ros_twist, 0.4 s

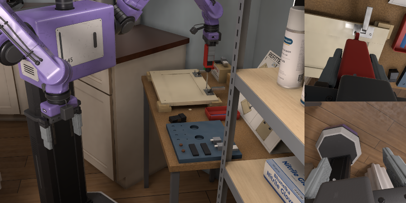R 340 -252 980, 0 0 -100, -1 -100 0, 94. L 267 620 995, 0 1 -100, 77 -64 -1, 46. Base. Camera 1145 -757 1548, -60 67 -44, 74 67 1

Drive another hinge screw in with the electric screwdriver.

right_twist: {linear: {x: 0.000, y: 0.000, z: 0.000}, angular: {x: 0.00, y: 0.00, z: 0.00}}
right_gripper: {position: 0.094}
left_twist: {linear: {x: 0.000, y: 0.000, z: -0.004}, angular: {x: 0.00, y: 0.00, z: 0.00}}
left_gripper: {position: 0.036}
cmd_vel: {linear: {x: 0.000, y: 0.000}, angular: {z: 0.000}}
